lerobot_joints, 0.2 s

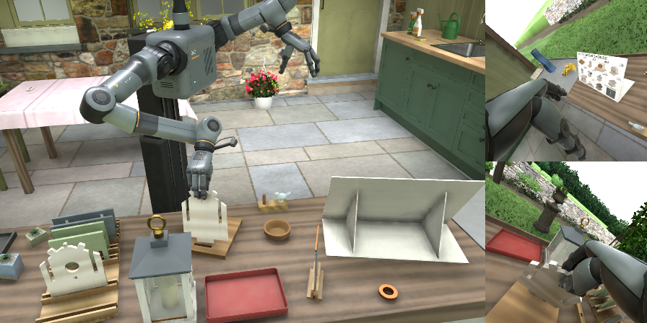R joints -21 79 -25 133 7 -102 135, 356 -477 1005, 9 -30 -95, 11 -95 31, 3, tips 17 37 123, 24 56 124, 6 56 124, -14 43 56. L joints 106 43 -73 91 -103 85 -109, 537 -61 1298, 0 0 -100, -100 0 0, 96, tips 17 13 122, 29 -106 123, 6 -107 125, -18 -107 121. Torso joints 796. Base. Camera 861 -1327 1640, -35 81 -47, 92 38 -3
{"right_j1.pos": -20.6, "right_j2.pos": 79.2, "right_j3.pos": -24.8, "right_j4.pos": 132.7, "right_j5.pos": 7.3, "right_j6.pos": -101.7, "right_j7.pos": 134.6, "right_grip.pos": 3, "right_thumb_x.pos": 16.7, "right_thumb_y.pos": 36.7, "right_thumb_z.pos": 123.3, "right_index_x.pos": 24.3, "right_index_y.pos": 56.1, "right_index_z.pos": 124.4, "right_middle_x.pos": 5.6, "right_middle_y.pos": 55.6, "right_middle_z.pos": 124.4, "right_ring_x.pos": -13.5, "right_ring_y.pos": 42.6, "right_ring_z.pos": 56.3, "left_j1.pos": 106.3, "left_j2.pos": 43.4, "left_j3.pos": -73.1, "left_j4.pos": 91.1, "left_j5.pos": -103.0, "left_j6.pos": 84.8, "left_j7.pos": -108.5, "left_grip.pos": 100, "left_thumb_x.pos": 16.9, "left_thumb_y.pos": 12.6, "left_thumb_z.pos": 122.0, "left_index_x.pos": 29.1, "left_index_y.pos": -106.0, "left_index_z.pos": 123.5, "left_middle_x.pos": 5.6, "left_middle_y.pos": -106.9, "left_middle_z.pos": 124.6, "left_ring_x.pos": -18.0, "left_ring_y.pos": -107.0, "left_ring_z.pos": 121.0, "t1.pos": 796.3, "forward.pos": 0.0, "left.pos": 0.0, "turn_left.pos": 0.0}

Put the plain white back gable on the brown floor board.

{"right_j1.pos": -18.5, "right_j2.pos": 78.5, "right_j3.pos": -27.8, "right_j4.pos": 131.7, "right_j5.pos": 5.4, "right_j6.pos": -103.3, "right_j7.pos": 134.0, "right_grip.pos": 0, "right_thumb_x.pos": 21.8, "right_thumb_y.pos": 68.3, "right_thumb_z.pos": 107.8, "right_index_x.pos": 23.3, "right_index_y.pos": 39.1, "right_index_z.pos": 116.6, "right_middle_x.pos": 5.6, "right_middle_y.pos": 39.9, "right_middle_z.pos": 115.7, "right_ring_x.pos": -13.4, "right_ring_y.pos": 42.3, "right_ring_z.pos": 56.7, "left_j1.pos": 106.3, "left_j2.pos": 43.4, "left_j3.pos": -73.1, "left_j4.pos": 91.1, "left_j5.pos": -103.0, "left_j6.pos": 84.8, "left_j7.pos": -108.6, "left_grip.pos": 100, "left_thumb_x.pos": 16.8, "left_thumb_y.pos": 12.6, "left_thumb_z.pos": 122.0, "left_index_x.pos": 29.1, "left_index_y.pos": -106.0, "left_index_z.pos": 123.5, "left_middle_x.pos": 5.6, "left_middle_y.pos": -106.9, "left_middle_z.pos": 124.6, "left_ring_x.pos": -18.0, "left_ring_y.pos": -107.0, "left_ring_z.pos": 121.0, "t1.pos": 796.3, "forward.pos": -0.1, "left.pos": 0.0, "turn_left.pos": 0.0}
